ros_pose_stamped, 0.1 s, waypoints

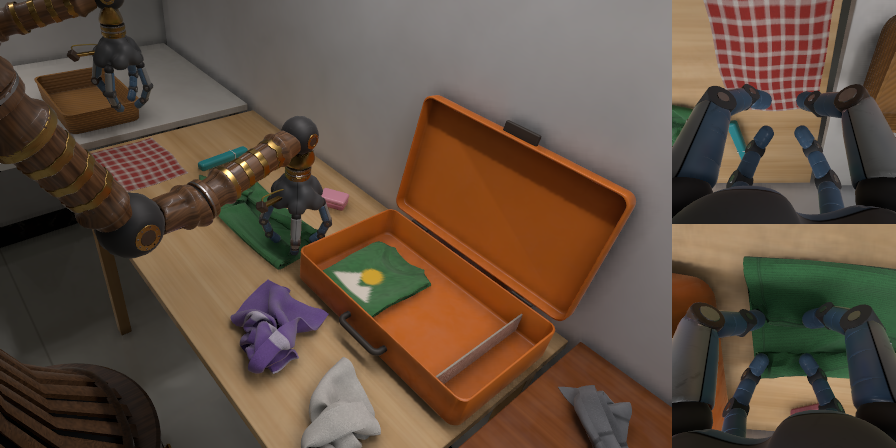R 685 -119 29, 0 0 -100, 57 82 0, 70, tips 0 -45 179, 45 0 179, 0 45 179, -44 0 179. L 506 465 190, 0 0 -100, -72 70 0, 50, tips 0 35 179, 35 0 179, 0 -34 179, -34 0 179. Base. Camera 101 -931 850, 52 59 -61, 79 -61 8
right_pose: {position: {x: 0.6850, y: -0.1195, z: 0.0288}, orientation: {x: -0.298, y: -0.955, z: 0.000, w: 0.001}}
right_gripper: {position: 0.0697}
right_thumb: {thumb_x: 0.0000, thumb_y: -0.0447, thumb_z: 0.1789}
right_index: {index_x: 0.0445, index_y: -0.0001, index_z: 0.1791}
right_middle: {middle_x: 0.0000, middle_y: 0.0446, middle_z: 0.1789}
right_ring: {ring_x: -0.0444, ring_y: -0.0001, ring_z: 0.1788}
left_pose: {position: {x: 0.5061, y: 0.4652, z: 0.1897}, orientation: {x: 0.390, y: -0.921, z: -0.002, w: 0.001}}
left_gripper: {position: 0.0496}
left_thumb: {thumb_x: 0.0000, thumb_y: 0.0349, thumb_z: 0.1791}
left_index: {index_x: 0.0349, index_y: 0.0003, index_z: 0.1793}
left_middle: {middle_x: -0.0003, middle_y: -0.0343, middle_z: 0.1787}
left_ring: {ring_x: -0.0345, ring_y: -0.0001, ring_z: 0.1791}
base: {forward: 0.0000, left: 0.0000, turn_left: 0.000}

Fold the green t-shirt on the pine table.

right_pose: {position: {x: 0.6849, y: -0.1191, z: 0.0229}, orientation: {x: -0.298, y: -0.955, z: 0.000, w: 0.001}}
right_gripper: {position: 0.0699}
right_thumb: {thumb_x: 0.0000, thumb_y: -0.0448, thumb_z: 0.1789}
right_index: {index_x: 0.0446, index_y: -0.0002, index_z: 0.1791}
right_middle: {middle_x: 0.0000, middle_y: 0.0448, middle_z: 0.1788}
left_pose: {position: {x: 0.5061, y: 0.4641, z: 0.1895}, orientation: {x: 0.390, y: -0.921, z: -0.002, w: 0.001}}
left_gripper: {position: 0.0498}
left_thumb: {thumb_x: 0.0000, thumb_y: 0.0344, thumb_z: 0.1791}
left_index: {index_x: 0.0344, index_y: 0.0003, index_z: 0.1792}
left_middle: {middle_x: -0.0003, middle_y: -0.0342, middle_z: 0.1795}
left_ring: {ring_x: -0.0342, ring_y: -0.0001, ring_z: 0.1791}
base: {forward: -0.0002, left: 0.0000, turn_left: 0.000}
